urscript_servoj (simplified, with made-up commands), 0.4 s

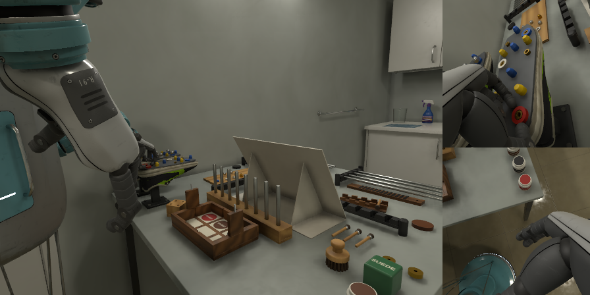R joints 85 19 -70 86 -84 95 -112, 412 -6 337, -72 23 -65, 69 19 -70, 96, tips 15 -12 123, 21 106 124, 4 106 125. L joints -45 1 76 131 29 -78 36, 3 595 162, 0 0 -100, -6 -100 0, 16, tips 17 -25 107, 18 -69 108, 7 -43 68. Torso joints 392. Base. Camera 658 -189 416, -38 91 -18, 92 38 -4
right: servoj([1.4897, 0.3309, -1.2135, 1.4994, -1.4640, 1.6534, -1.9624])
right: rq_move(0)
right: set_thumb([0.015, -0.012, 0.123])
right: set_index([0.021, 0.106, 0.124])
right: set_middle([0.004, 0.106, 0.125])
left: servoj([-0.7890, 0.0127, 1.3339, 2.2945, 0.5006, -1.3575, 0.6357])
left: rq_move(214)
left: set_thumb([0.017, -0.025, 0.107])
left: set_index([0.018, -0.069, 0.108])
left: set_middle([0.007, -0.043, 0.068])
set_torso([0.392])
set_base([0.000, 0.000, 0.0000])

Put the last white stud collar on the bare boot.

left: servoj([-0.8111, 0.0384, 1.3795, 2.3289, 0.5480, -1.4121, 0.6504])
left: rq_move(212)
left: set_thumb([0.017, -0.024, 0.106])
left: set_middle([0.007, -0.044, 0.073])
